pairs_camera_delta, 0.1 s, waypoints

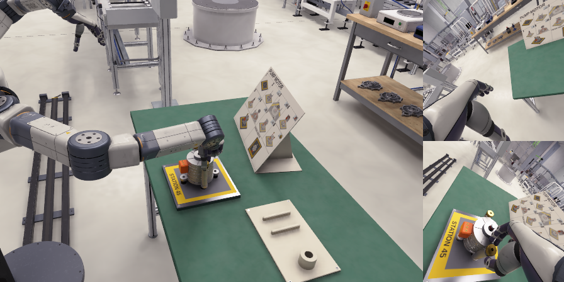R -21 73 1173, -4 82 57, 9 -56 82, 32, tips 15 23 124, 24 70 125, 6 70 125, -10 40 66, -21 39 60. L -487 -381 1396, -4 83 56, -71 37 -60, 96, tips 15 12 123, 21 -106 124, 4 -106 125, -13 -107 122, -28 -104 102. Camera 1714, 4 -83 -56

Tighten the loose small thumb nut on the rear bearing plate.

R: position x=+1 y=+1 z=+1 rotation rx=-0.1 ry=+0.4 rz=+0.2 grip=-4 thumb thumb_x=+0 thumb_y=+5 thumb_z=+0 index index_x=+0 index_y=-5 index_z=+0 middle middle_x=+0 middle_y=-3 middle_z=+0 ring ring_x=+0 ring_y=+0 ring_z=+0 little little_x=+0 little_y=+0 little_z=-1 | L: position x=+0 y=+0 z=+0
